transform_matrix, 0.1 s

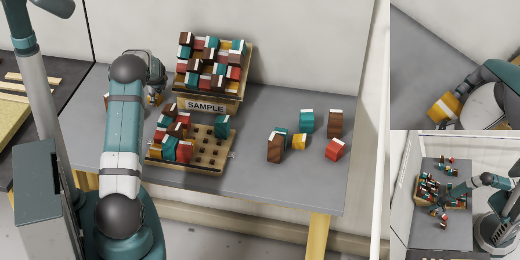R 263 666 23, -14 9 -99, 53 85 0, 24, tips 15 19 125, 15 72 126, 7 43 70. Base. Camera 52 -913 1270, 16 73 -66, 97 -25 -4
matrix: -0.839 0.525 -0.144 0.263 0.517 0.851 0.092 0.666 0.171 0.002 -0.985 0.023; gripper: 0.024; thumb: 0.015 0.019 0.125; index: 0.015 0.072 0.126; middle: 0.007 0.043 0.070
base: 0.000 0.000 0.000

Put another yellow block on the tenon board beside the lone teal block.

matrix: -0.929 0.369 -0.038 0.262 0.368 0.929 0.018 0.667 0.042 0.003 -0.999 0.022; gripper: 0.009; thumb: 0.016 0.023 0.124; index: 0.016 0.069 0.125; middle: 0.007 0.043 0.068
